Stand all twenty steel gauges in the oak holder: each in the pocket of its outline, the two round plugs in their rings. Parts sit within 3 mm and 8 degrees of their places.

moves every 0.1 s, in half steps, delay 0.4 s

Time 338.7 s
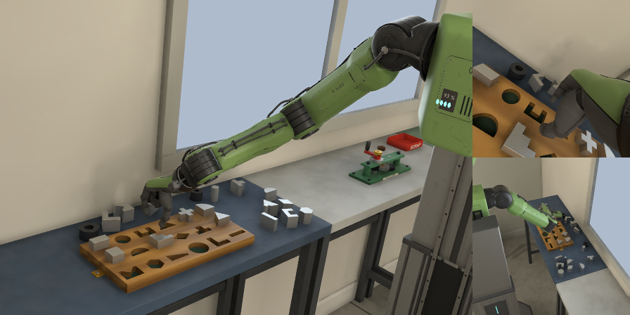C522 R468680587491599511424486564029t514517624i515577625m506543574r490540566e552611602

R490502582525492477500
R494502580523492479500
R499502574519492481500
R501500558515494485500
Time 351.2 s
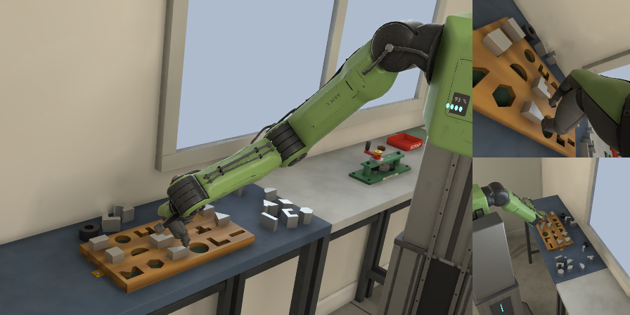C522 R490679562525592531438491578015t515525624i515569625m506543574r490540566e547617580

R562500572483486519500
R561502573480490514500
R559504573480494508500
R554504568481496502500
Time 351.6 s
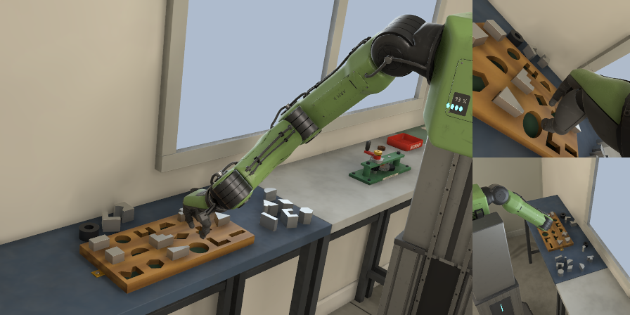C522 R500679575501596527430482569015t515525624i515569625m506543574r490540566e556605604

R544504557484500498500
R533504543488502497500
R521504525493502496500
R510502510
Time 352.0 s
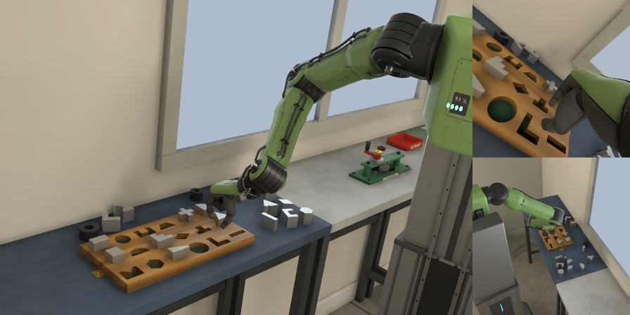C522 R512679590491599513427485566015t515525624i515569625m506543574r490540566e554584619

hold
hold
hold
B500500496
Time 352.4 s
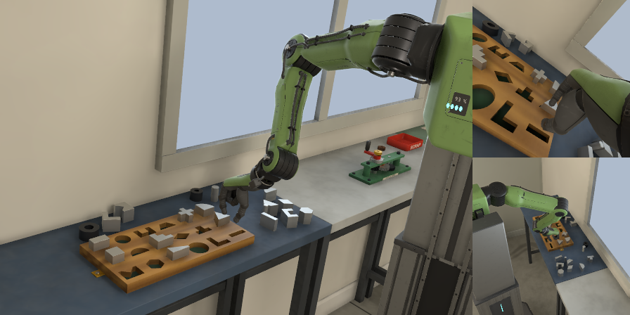C522 R518680597493600505427492568015t515525624i515569625m506543574r490540566e552576621

B500500487
B500500472
R502500502 B500500457
B500500444
R501500504 B500500436
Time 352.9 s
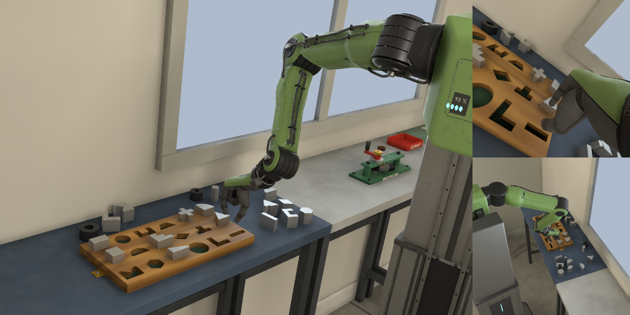C522 R519680598493600505427492568015t515525624i515569625m506543574r490540566e553576622

B500500429
R502498500 B500500425
B500500425
B500500429
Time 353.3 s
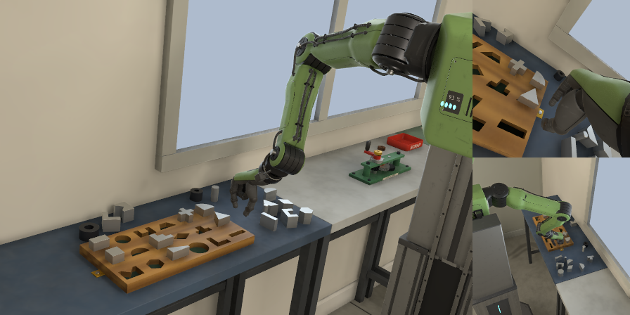C522 R528680613494600506437492577015t515525624i515569625m506543574r490540566e567576633

B500500434
B500500443
R498500498 B500500455
B500500468
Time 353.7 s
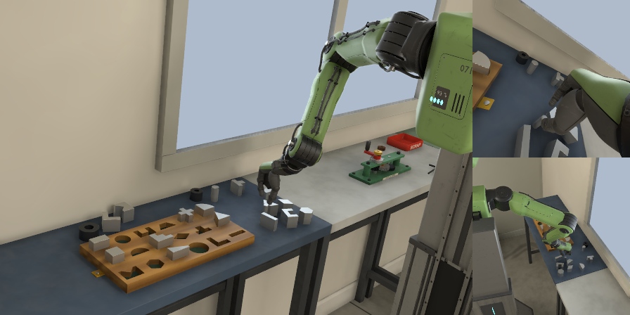C522 R547680635495600507456492589015t515525624i515569625m506543574r490540566e589575646

B500500483
R497500499
R497500497
hold
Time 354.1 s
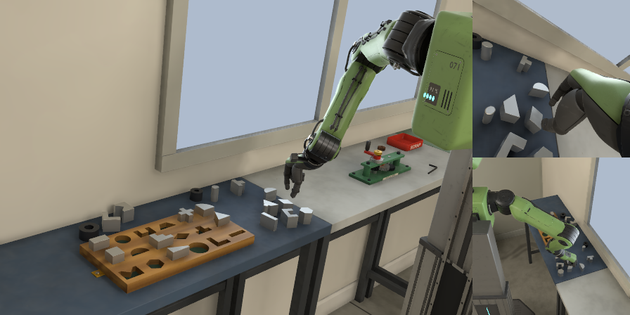C522 R563680648496600508470492595015t515525624i515569625m506543574r490540566e605576652

hold
hold
R503498501503508503500t500496500i500504500
R502498499506518506500
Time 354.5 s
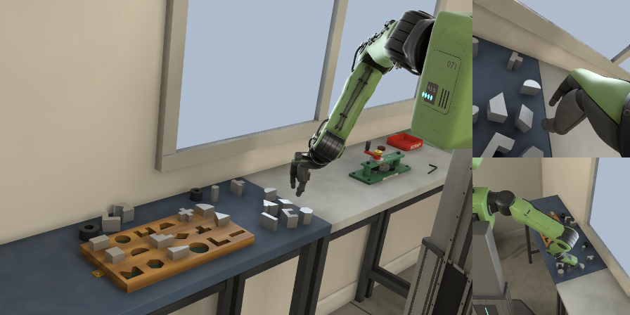C522 R565680649497600508472492596015t515525624i515569625m506543574r490540566e606576652

R496504493507522508500
R486510488506520506500
R475518481503514501500
R467524477
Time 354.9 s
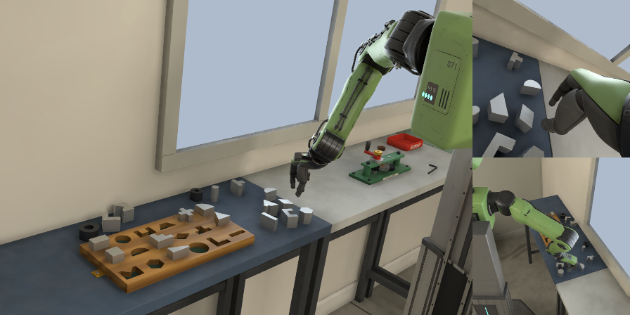C522 R565680649495599509476490596018t515524624i515570625m506543574r490540566e608578651

R474530483496500495500
R486534494496498495500
R496530499495500497500
R500522500496500499500
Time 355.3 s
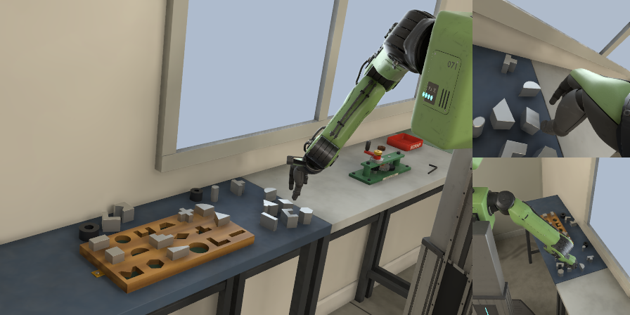C522 R562682647494599513488486598021t515522624i515572625m506544574r490540566e612587647

hold
R500502500
hold
hold
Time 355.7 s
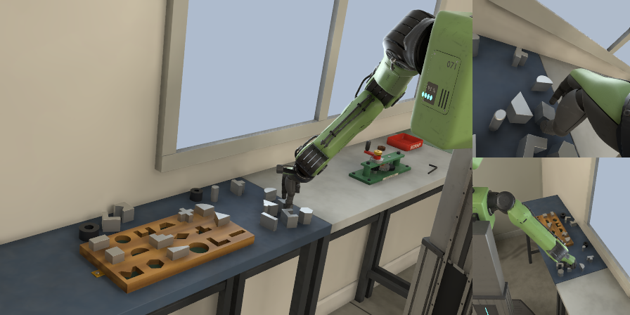C522 R558689645497599510488490599021t515522624i515572625m506544574r490540566e613597641

Rt500505500i500496500
hold
Ri500496500
Rt500504500i500496500
Ri500496500
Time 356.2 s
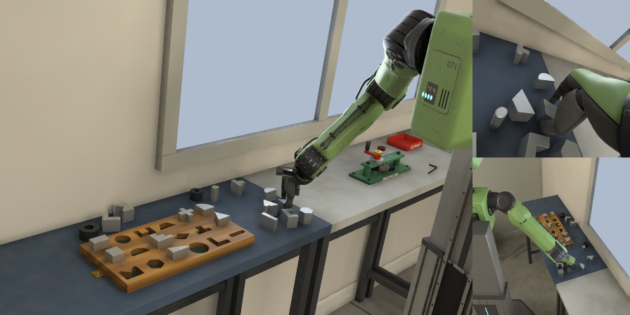C522 R558690645497600509488490599020t515522624i515572625m506544574r490540566e613597641

Rt500503500i500496500
hold
Rt501509498i501491498m500500498r500500498
Rt501516495i502484495m500500497r500500497
Rt502518494i503483494m500500497
Rt502519494i503481494m500500497r500500497
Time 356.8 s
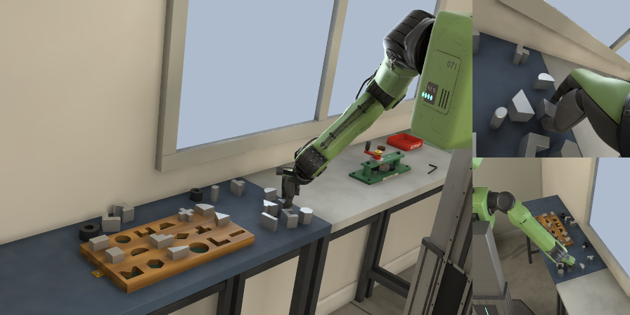C522 R559690645497600509488490599011t515528624i515566626m506544573r490540565e613597641

Rm500500497r500500497
Rt501518495m500500497
Ri502482494m500500497r500500497
hold
Rm500500497r500501497
R500490500502500499500
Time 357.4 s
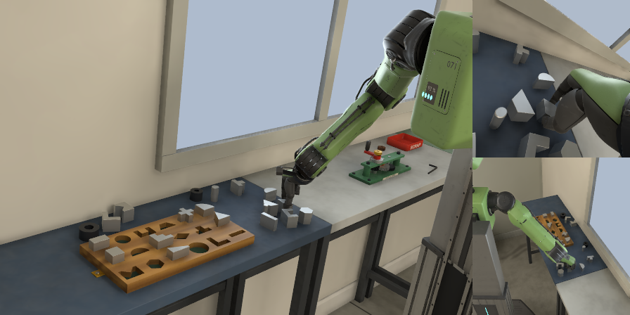C522 R559690645497600509488490599010t515529624i516565625m506544569r490540561e613597641

R501474497503500503500m500500497
R501452497506498506500m500501498r500501499
R503428497509498508500
R489424487511492507500
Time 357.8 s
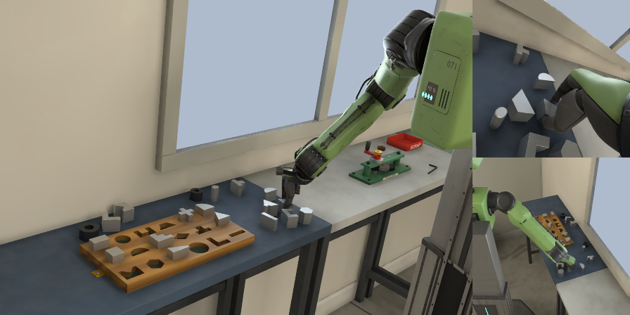C522 R559690645497600509488490599010t515529624i515565625m506544566r490541558e613597642

R461438471505482503500m500501499r500501499
R437458455501474497500
R422476447496468495500
R420488446494466494500
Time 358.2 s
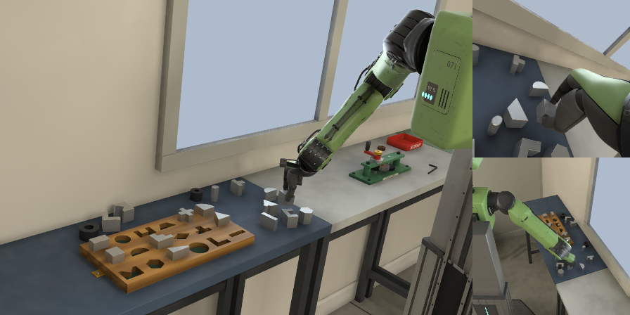C522 R559678644492599515487484598011t515529624i515565625m506545563r490542556e608586648

R421490444494464494500
R423492443494464494500
R423492443496464495500
R424492440497464497500
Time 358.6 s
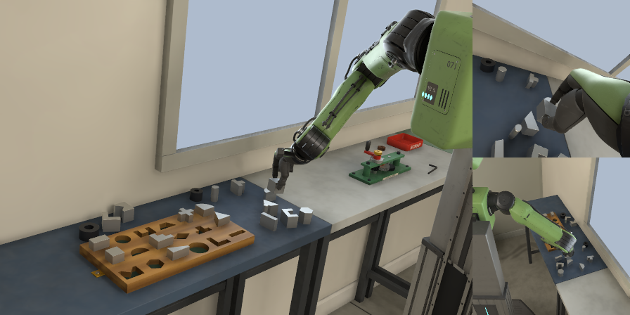C522 R545671635491599513467485593011t515529624i515565625m506545563r490543556e601587648

R426492440497464497500
R428494439497464499500
R429494437497464499500
R430494434498464501500
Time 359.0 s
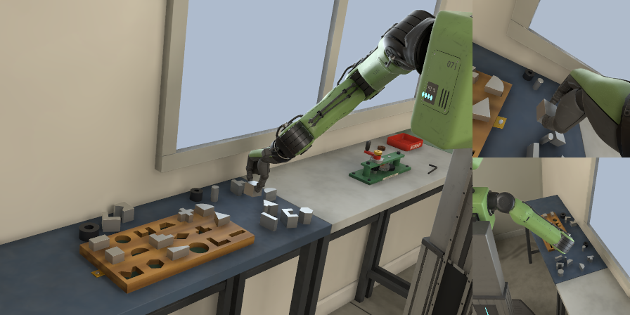C522 R528669623493599508443490582011t515529624i515565625m506545563r490543556e598596642

R432496434500462500500
R434496433501462502500
R434496431501464504500
R437498430501466504500
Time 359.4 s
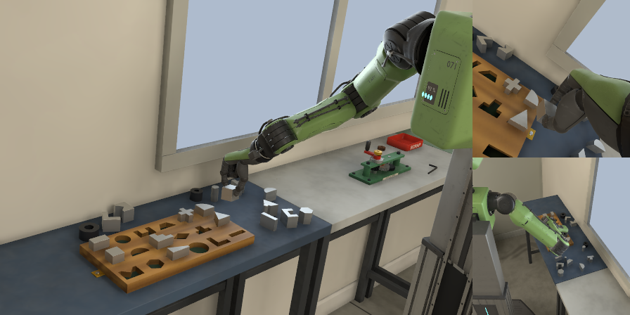C522 R513668609493600504424492564011t515529624i515565625m506545563r490543556e594608633

R442498432503468503500
R452498442503472503500
R465498457503480503500
R479498473501488504500
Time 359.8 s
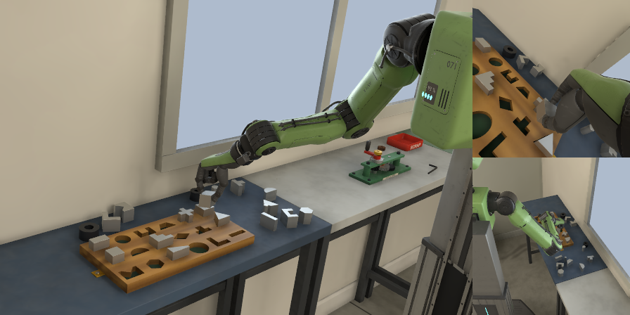C522 R498668595491600502409491541011t515529624i515565625m506545563r490543556e588619620

R493498490501494502500
hold
hold
hold
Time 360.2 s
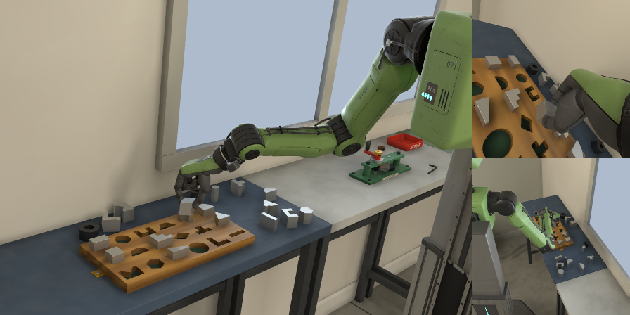C522 R489668584489599503404488524011t515529624i515565625m506545563r490543556e584624611

hold
hold
R502492499e500494500
R502484499e500486500
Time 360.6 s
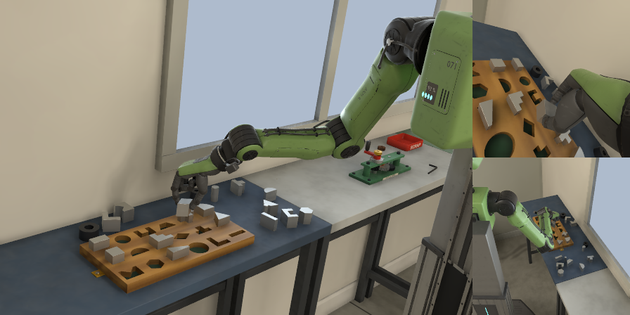C522 R488668583488599503403488523011t515529624i515565625m506545563r490543556e584624611

R499482498e500484500
hold
hold
R502500499
hold
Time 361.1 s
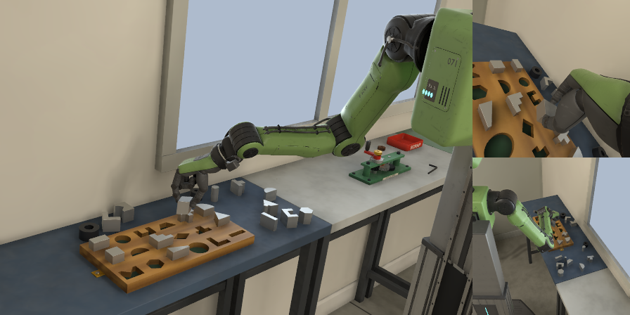C522 R488666583488599503403488523011t515529624i515565625m506545563r490543556e584621611

hold
R500512500498500501500
R500528500496500499500
R502544499495500497500
R500548500495500497500
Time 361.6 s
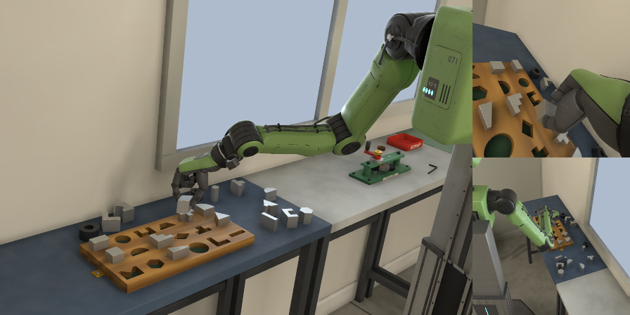C522 R488666583488599503403488523011t515529624i515565625m506545563r490543556e584621611

R499550498497500497500
R500546500497500497500
R500536500
R500526500497500499500
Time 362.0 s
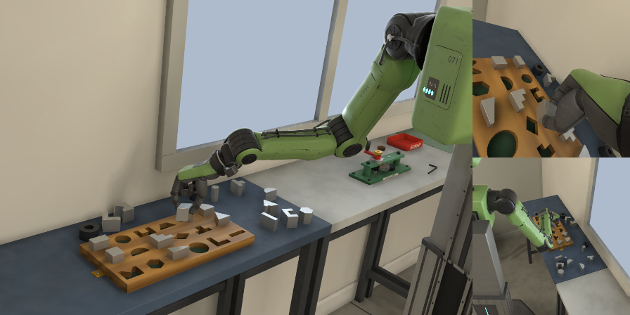C522 R488674583489599500403490523011t515529624i515565625m506545563r490543556e585623609

R500520500
R500516500
R500508500
hold
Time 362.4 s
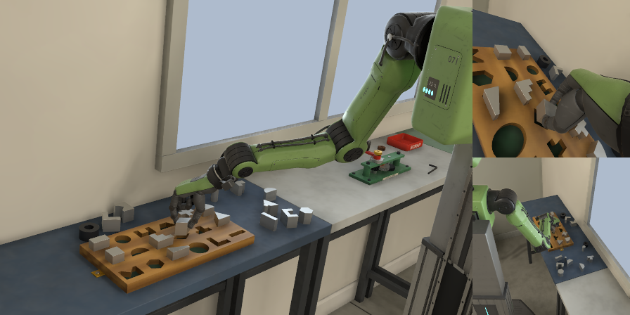C522 R488683583491600498403492523011t515529624i515565625m506545563r490543556e585624605

hold
R500504500
R500510500499502498500
R500510500
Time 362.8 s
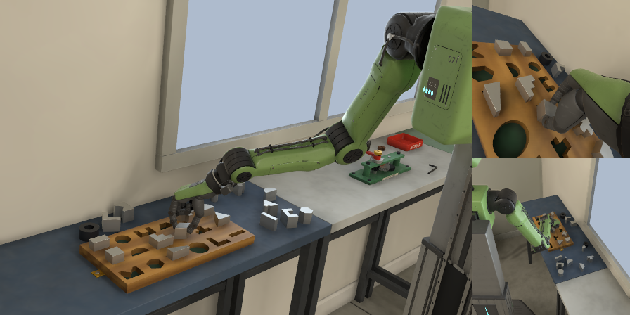C522 R488685583492600497403493523011t515529624i515565625m506545563r490543556e584625604

R500508500500500500500
hold
hold
hold
hold
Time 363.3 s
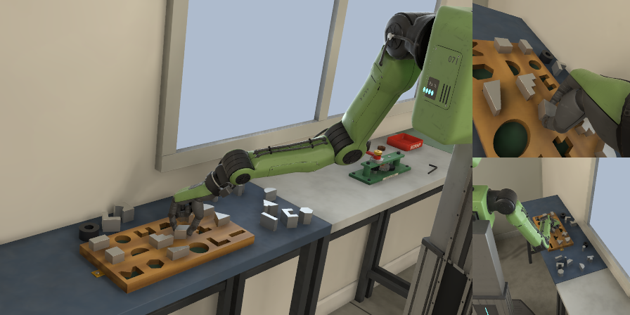C522 R488687583493600497403494524011t515529624i515565625m506545563r490543556e584625603

Rt502514496i502487496
Rt501505499i501495499
R502500499t500499500i500501500
Rt500498500i500502500
Rt500497500i500503500
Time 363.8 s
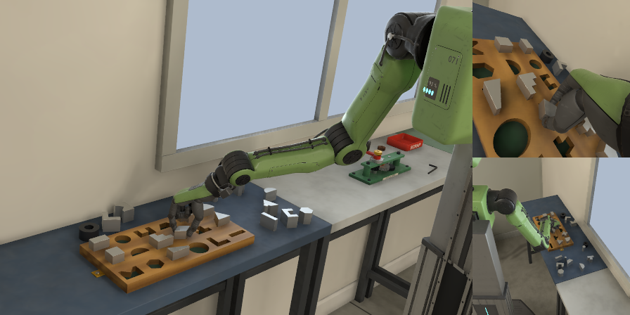C522 R488687583492600497403493524011t515529624i515565625m506545563r490543556e584625603

Rt500496500i500504500
Rt500494500i500505500m500499505r500498504
Rm500498507r500499505
Rt500497500m500498507r500499505
R499500498m500500506r500499506
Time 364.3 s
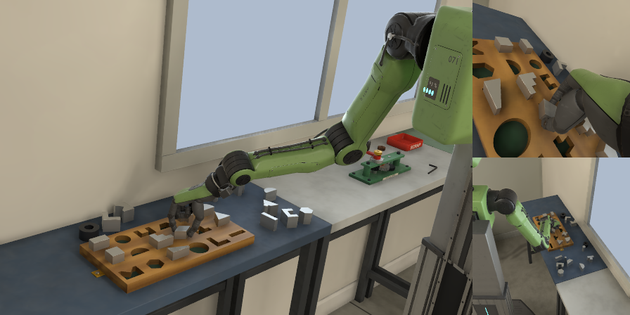C522 R488687583492600497403493524016t515526624i515568625m506545563r490543556e584625604

Rm500500505r500499505
Rr500499504
hold
hold
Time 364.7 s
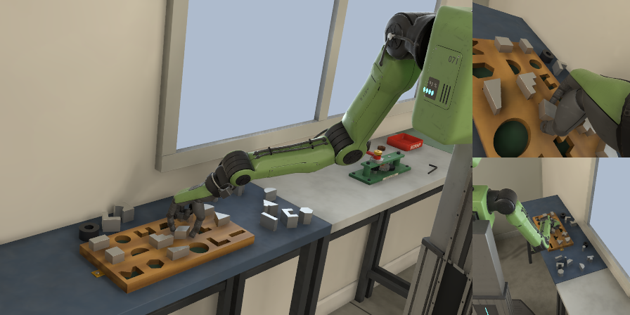C522 R488688583492600497403493524022t515521624i515573625m506543570r490542561e584625603

R500498500
R500486500
R500472500501500502500
R500466500503500501500
R502470499503500501500
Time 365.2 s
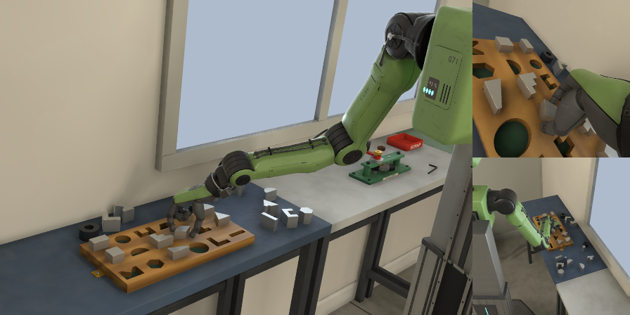C522 R488688583492600497403493524023t515520624i515573625m506543574r490540566e584625603

R502482499
R500494500
hold
hold
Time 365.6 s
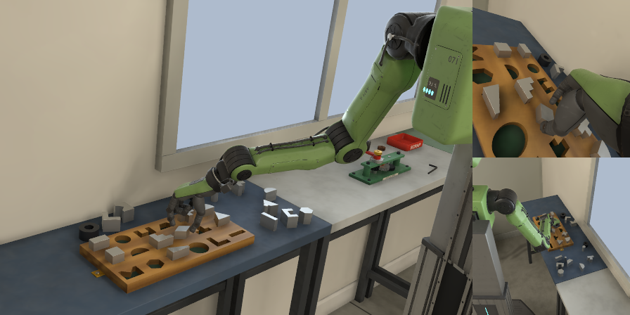C522 R488683583491600498403492524023t515520624i515573625m506543574r490540566e584624605

hold
Rt500497501i501505501m499500505
Rt500487502i502513502m499504521
Rt500476501i505524501m498525543
Rt500473498i505527498m498549544
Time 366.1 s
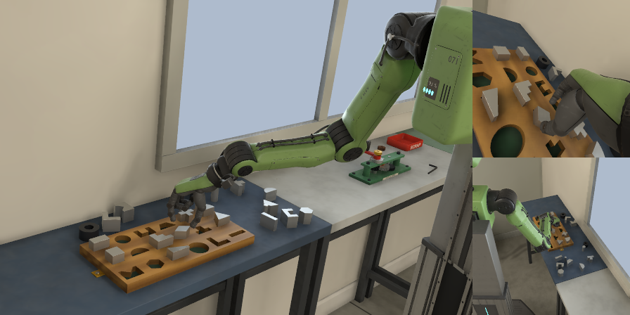C522 R488680583491600499403492524023t515520624i515573625m506543574r490540566e584624606

Rt501480497i506519497m501557529
Rm502537508
Ri503503499m502520500
hold
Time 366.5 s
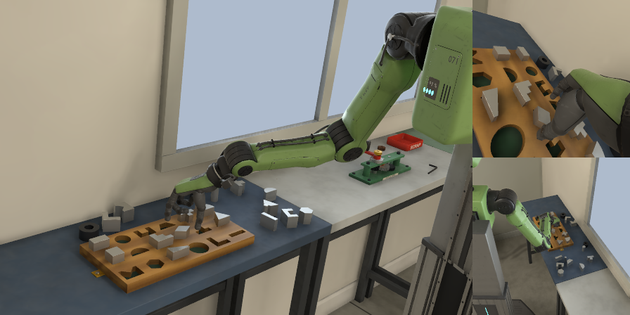C522 R488680583491600498403492524067t515498626i519597627m504565616r490540566e584624606

R503498501t500503501i501496501m500494500
R511496507501496504500t500512501i500488501m500487500
R523496514504490505500t500515501i500489500m500487500
R540496525507482508500t500512500m500488500
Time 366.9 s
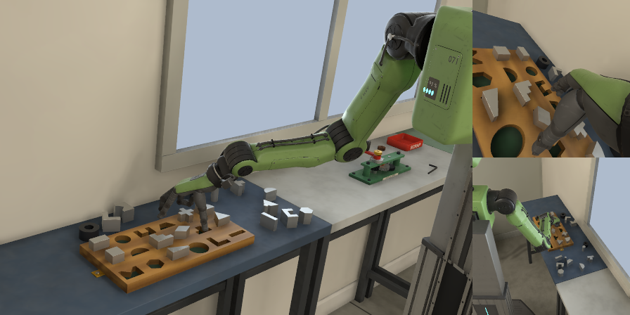C522 R488680583491600498403492524096t515488623i523605624m506604625r490540566e584624606

R553496535508474512500t499510499i500492499m500488500
R563498540508470512500t499513500i500489500m500488500
R569498545507466508500t500514500i500488500m500488500
R570500547504464507500t500512500i500488500m500488500
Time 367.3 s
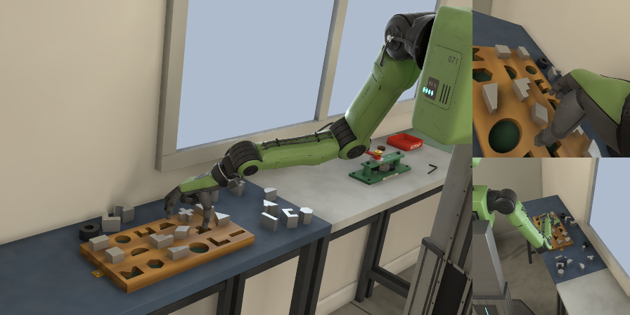C522 R492680586487599501402487516074t516502625i523592625m506591625r490540566e590622612

R570500549503464503500t500510500i500488500m500488500
R568502549501464497500t500509500i500488500m500490500
R567502550500464494500t500509500i500495500m500495500
R565502551499464490500t500503500i500495500m500497500
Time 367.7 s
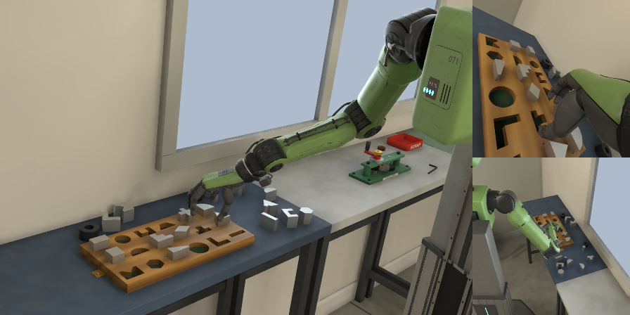C522 R506679596480598501402480491045t515517624i523579625m506575625r490540566e600609630

R562500549498464488500t500503500i500497500
R561500552498466486500t500502499m500498499
R561502554497468484500t500502500i500498500m501500500
R569502558496468482500t501505499i500497499m500497499
